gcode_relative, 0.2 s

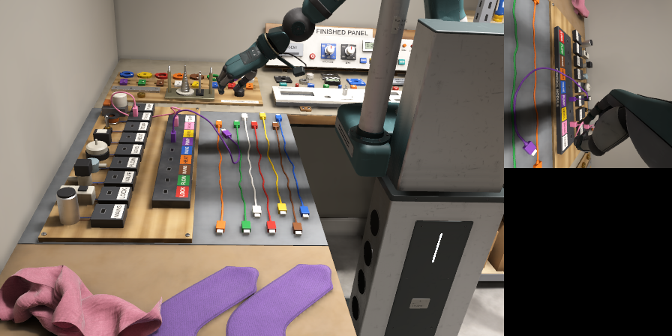R 164 473 167, 52 27 -81, -46 89 0, 14, tips 15 26 124, 16 67 126, 6 44 74. Base. Camera -1013 521 608, 87 -9 -49, -7 -100 6

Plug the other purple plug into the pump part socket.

G91 G1 X0.0 Y0.0 Z0.0 A0.0 B0.0 C0.0 S14.2
M100 (base) 42.3 0.0 -0.1
